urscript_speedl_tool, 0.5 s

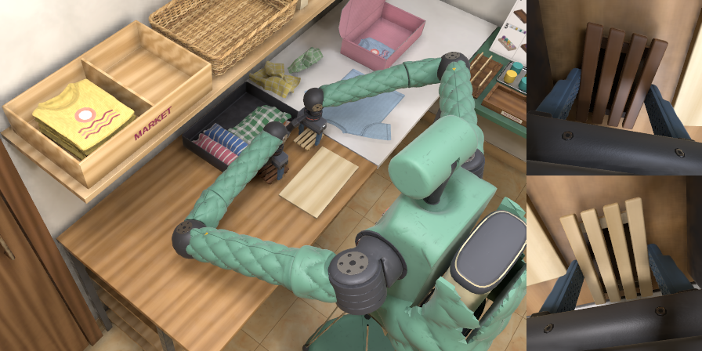R 242 1647 1453, 0 100 0, -76 0 65, 71. L 93 1648 1281, 0 100 0, 68 0 -73, 71. Base. Camera 2474, 3 80 61, 100 -4 0

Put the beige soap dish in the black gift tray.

speedl(in_tool([0.007, 0.033, -0.112, 0.02, 0.00, -0.03]), a=5) # right
rq_move(101) # right
speedl(in_tool([-0.008, -0.023, -0.111, 0.01, 0.00, -0.08]), a=5) # left
rq_move(100) # left
set_base([0.000, 0.000, 0.000])
